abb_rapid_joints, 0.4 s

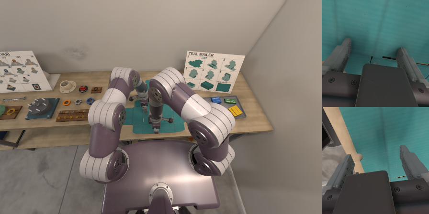R joints -40 28 44 102 -38 4 -11, 309 9 905, 8 1 -100, 100 -2 8, 94. L joints -13 57 21 76 0 26 -76, 492 88 865, 0 0 -100, -100 -2 0, 93. Torso joints 811. Base. Camera 5 -3 1670, 50 -3 -86, -6 -100 0
T_ROB_R: MoveAbsJ [-39.9,27.8,43.6,101.5,-37.7,3.8,-11.3], vmax, fine, tool0;
T_ROB_R: g_MoveTo 94.0;
T_ROB_L: MoveAbsJ [-13.2,57.5,21.2,75.7,0.2,25.7,-75.7], vmax, fine, tool0;
T_ROB_L: g_MoveTo 93.3;
Set_torso [810.8];
Set_base [0.0,0.0,0.0];

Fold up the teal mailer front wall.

T_ROB_R: MoveAbsJ [-32.7,16.6,68.3,89.3,-46.6,2.5,-9.5], vmax, fine, tool0;
T_ROB_L: MoveAbsJ [-13.2,58.7,21.7,75.3,0.1,24.4,-76.2], vmax, fine, tool0;
T_ROB_L: g_MoveTo 94.0;
Set_torso [809.7];
Set_base [-0.1,0.1,0.0];
